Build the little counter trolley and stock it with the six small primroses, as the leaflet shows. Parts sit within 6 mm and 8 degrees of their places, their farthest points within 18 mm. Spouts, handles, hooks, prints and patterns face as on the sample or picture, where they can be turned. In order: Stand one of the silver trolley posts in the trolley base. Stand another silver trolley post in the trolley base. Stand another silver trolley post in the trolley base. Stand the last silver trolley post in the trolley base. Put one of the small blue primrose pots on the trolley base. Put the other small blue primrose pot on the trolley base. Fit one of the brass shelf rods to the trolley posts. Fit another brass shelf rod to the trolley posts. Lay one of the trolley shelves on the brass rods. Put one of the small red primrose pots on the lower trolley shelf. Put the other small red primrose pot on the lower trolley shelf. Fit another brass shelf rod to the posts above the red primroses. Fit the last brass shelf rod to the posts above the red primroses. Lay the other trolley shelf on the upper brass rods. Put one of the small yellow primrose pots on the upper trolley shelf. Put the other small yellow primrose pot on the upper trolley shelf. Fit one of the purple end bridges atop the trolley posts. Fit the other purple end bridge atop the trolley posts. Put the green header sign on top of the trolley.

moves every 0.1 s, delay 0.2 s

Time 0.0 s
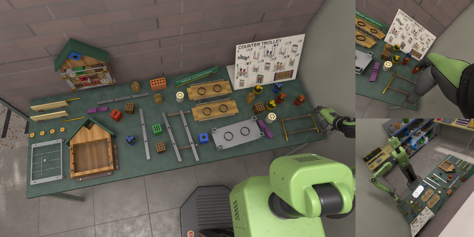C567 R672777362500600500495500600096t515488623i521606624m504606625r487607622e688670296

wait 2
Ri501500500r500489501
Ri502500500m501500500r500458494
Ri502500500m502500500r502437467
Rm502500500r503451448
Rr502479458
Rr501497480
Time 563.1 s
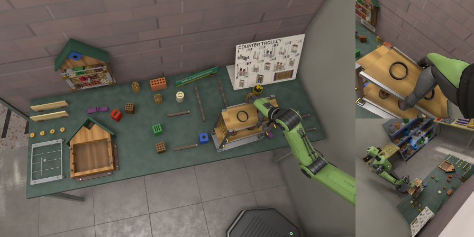C567 R587754364490599507467490594096t519483621i521611621m504609625r488609622e645755303

hold
hold
hold
hold
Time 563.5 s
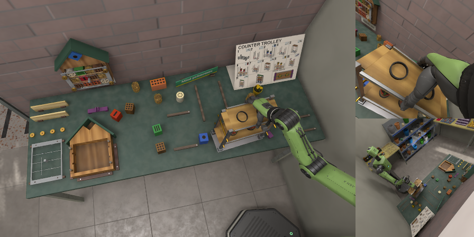C567 R586755364490599506467491594096t519483621i521611621m504609625r488609622e645755303

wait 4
R500502500499500499500
R499505500498500498500
R498507501497500497500
R498508501496500497500
R498509501496500497500
R498510501496500497500
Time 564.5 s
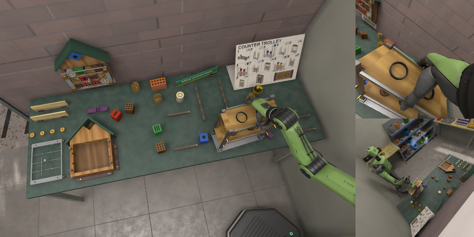C567 R586757364493600502467496594096t519483621i521611621m504609625r488609622e643754303

R499510501497500497500
R499512500498500498500
R499518500
R500523500499500500500
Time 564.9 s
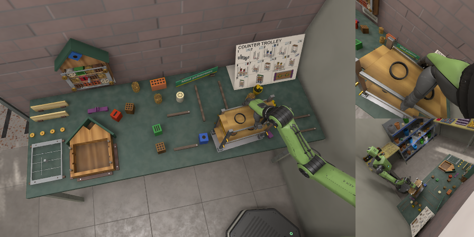C567 R585762364497600497467502594096t519483621i521611621m504609625r488609622e642754303

R501521499
R500515499
R500511500501500501500
R500509500
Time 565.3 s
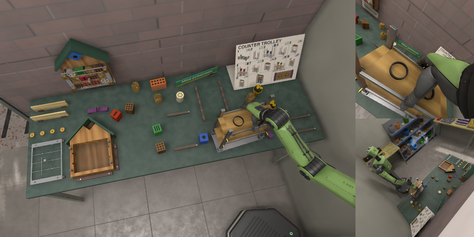C567 R585771364498600495467504594096t519483621i521611621m504609625r488609622e644757301

R500507500
R500505499
R500503499
hold
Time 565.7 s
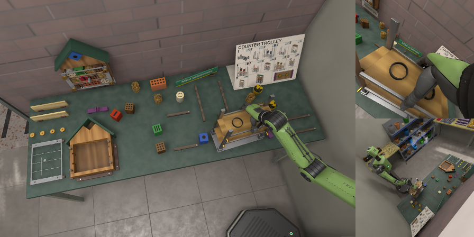C567 R586775365497600496466503594096t519483621i521611621m504609624r488609622e645758299

hold
Rt498517503i500487504m500491501r500499500
R500500500t499500500i500500501m500500501r500500501
R500499500t500498499i500501499m500501499r500501499
Rt500497498i500500499m500502499r500501499
Rt500496498i500502498m500503498r500503498
Rt499494496i500507494m500508494r500508495
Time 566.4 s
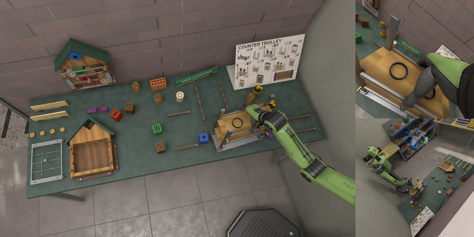C567 R586775365497600496467503594096t519482621i521614620m504611624r488611621e645758299

Rt501493495i500507495r500507495
Rt499496497i500502499r500506495
R499495500500499499500t497499499i500500501
R499488500500498498500t496501500r500501498
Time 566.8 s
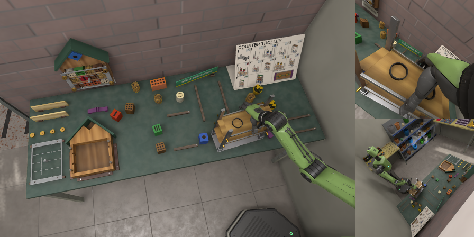C567 R586775364497600496467503594096t519475617i521619615m504618619r488617616e645758299

R499480500500498498500
R499474499
R498467498
R495460495498500500500
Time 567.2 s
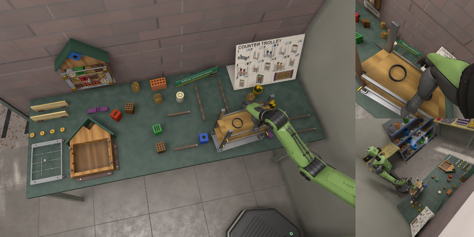C567 R585769365499600496464503593096t515475615i521619616m504620618r488620613e643755302

R488458489495501502500
R482459484494502503500
R483463486495501503500
R488468490496501502500
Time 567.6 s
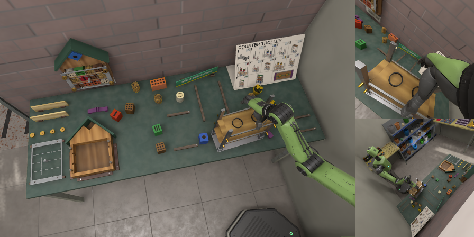C567 R582752361497600492465507594096t515475615i521619616m504620618r488620613e634747305

R494478494
R497487497499500501500
R498494498
hold
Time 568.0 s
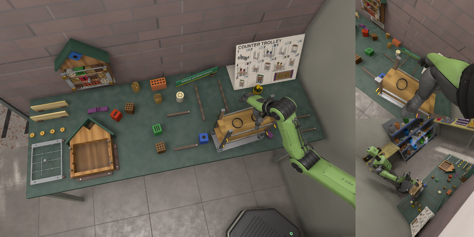C567 R577741357494599487466510594096t515475615i521619616m504620618r488620613e629741307

hold
hold
hold
Rt500501501i501498501m501499500r500498501
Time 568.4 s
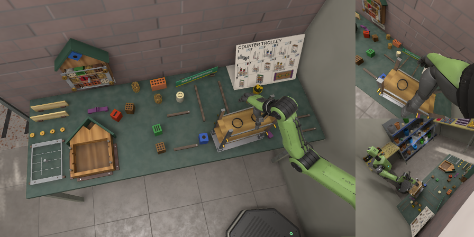C567 R577739357494599487466510593096t515475615i521619616m504620618r488620613e628741307

Rt501505503i501494504m501496502r499476505
Rt502509506i502489507m502492505r500438493
Rt502511506i502488507m502489507r502428466
Rt499509504i501492504m501491505r503451450
hold
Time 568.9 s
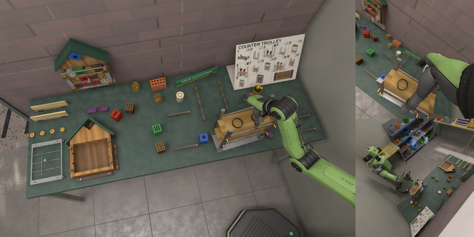C567 R577739357494599487466510593096t517481620i523612622m505614621r487572613e628741307

R500500500m500498501
Rr500500495
hold
B503500494
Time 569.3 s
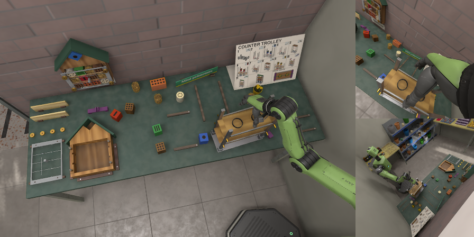C567 R577739357494599487466510593096t515488623i523606624m506607625r490540567e628741307

B509500483
B516500470
R500501503 B521499459
B527499449
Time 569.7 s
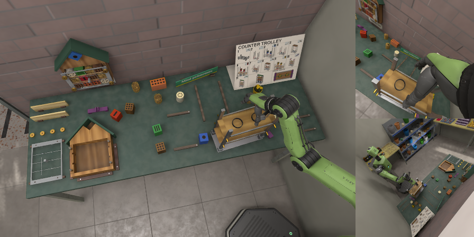C567 R581739362493599487470510595096t515488623i523606624m506607625r490540566e630741310

B531498441
R500500500 B535498433
R500501500500501500500 B538497427
B541497424
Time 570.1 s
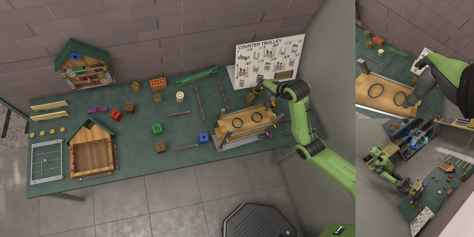C567 R601739382491599489487510599096t515488623i523606624m506607625r490540566e640741322

R501501501 B542497422
B542497422
B540497424
R501499499500500500500 B538497428
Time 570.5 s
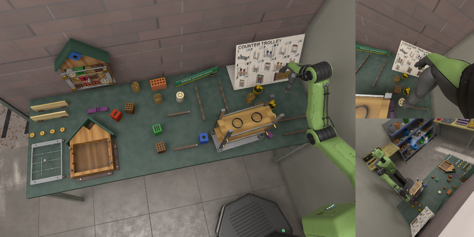C567 R631740404489599491511510599096t515488623i523606624m506607625r490540566e656741336

B535498434
R500499499 B531498442
B527498450
R499499499 B522499459
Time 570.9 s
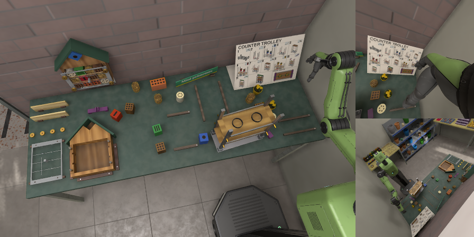C567 R658740415487599493528510595096t515488623i523606624m506607625r490540566e668741343

B516499472
R499499499 B509499483
R498499499
hold
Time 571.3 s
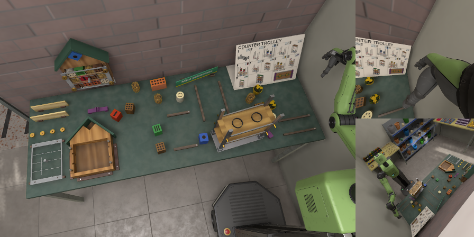C567 R676740420486599495539511591096t515488623i523606624m506607625r490540566e679741348

hold
hold
hold
hold
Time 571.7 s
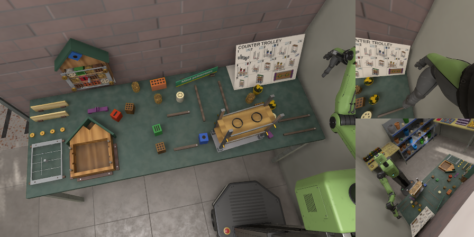C567 R675739419486599495539510592096t515488623i523606624m506607625r490540566e679741348

hold
hold
R500500500500500500500 B500500500
R500500500
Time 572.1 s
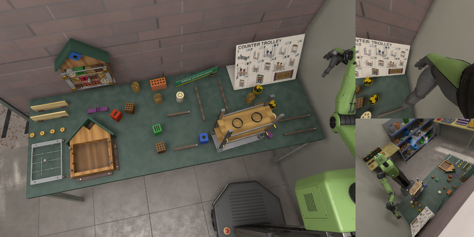C567 R676739419486599495539510591096t515488623i523606624m506607625r490540566e679741347

hold
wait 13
R498504500500499500500t500511502i500493501m500493500
R496510500499498499500i500488501m500488500
R493520500498495499500t500509501i500487500m500488500
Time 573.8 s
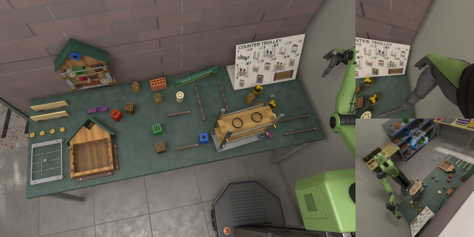C567 R676740419486599495539510592096t515489623i523605624m506606625r490540566e679741347

R490529500497493498500t500506500i501496500m500490500
R486538500497491498500t500505500i501496500m500495500
R484544500498489498500t500502500i500498500m501500500
R482547500499489498500t500511501i499492500m500496500r500500499
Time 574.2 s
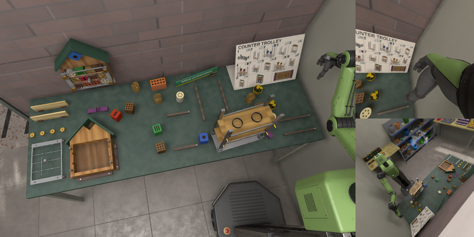C567 R672752419489599490530513595075t515502624i524592625m506591625r490540566e676746344

R482546499499489498500t500501500i500499500m500499500r501500500
R480546498500488498500t500510500i500496500m500494500r500500499
R480546497501488499500t500497499i500502500m500501500r500500501
R479546495502489499500i500502500m500501500
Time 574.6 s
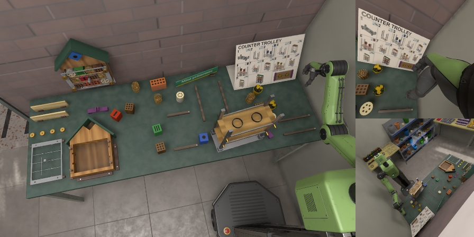C567 R665769419494599487516514598066t515507625i523588625m506589625r490540566e673752339

R479545494503489499500
R478545493504489499500
R477544492504490500500
R477541491505490500500r500500499
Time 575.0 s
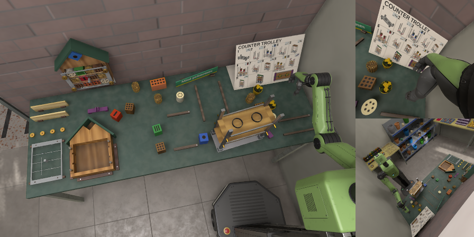C567 R655792417498599490497510599069t515505624i524589625m506589625r490540567e667762328

R478538491505491500500
R481531492505493500500
R485524493505494500500
R490516494504496500500
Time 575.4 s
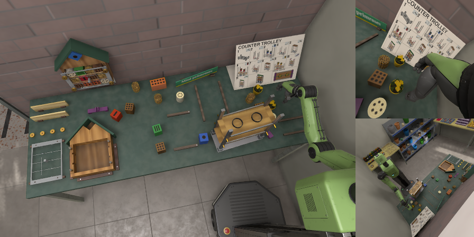C567 R646808414499600496484504599069t515505624i524589625m506589625r490540566e662767320

R494510496502498500500
R497504499
R498501500
hold
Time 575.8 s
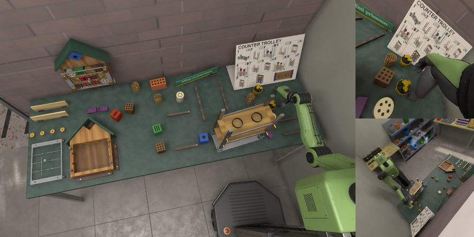C567 R643813412500600500480500598069t515505624i524589625m506589625r490540566e661769317

hold
hold
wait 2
R500506500
R501513500
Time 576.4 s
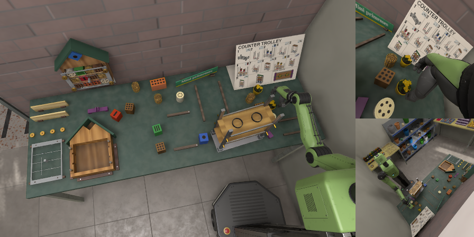C567 R643813412499600500480500598069t515505624i524589625m506589625r490540566e661769317

R501524501
R500531502
R500531501
R501525501
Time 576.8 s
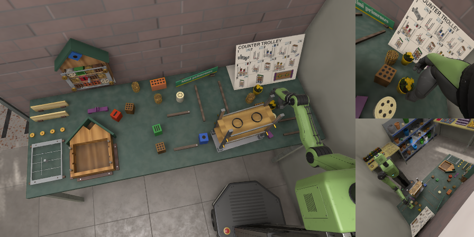C567 R643822413500600500480500598069t515505624i524589625m506589625r490540566e661769317

R501520500
R500516500
R500513500500500500500
R500510500
